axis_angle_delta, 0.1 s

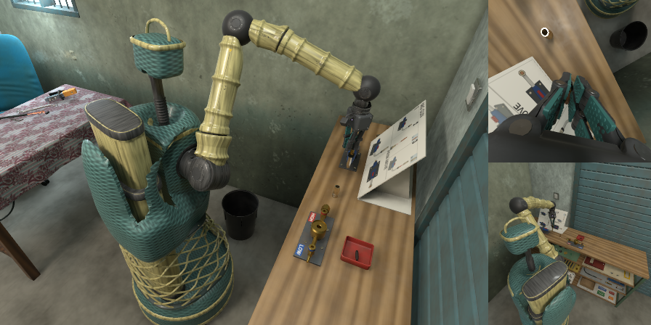R 509 -548 177, 0 0 -100, 52 85 0, 8. Base. Camera -457 -903 856, 56 53 -63, 69 -72 0

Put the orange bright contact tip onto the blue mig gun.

position: 0.3 0.4 -0.1; rotation: 0.02 0.02 -1.00 18.7; gripper: 1.9
base: 0.0 0.0 0.0
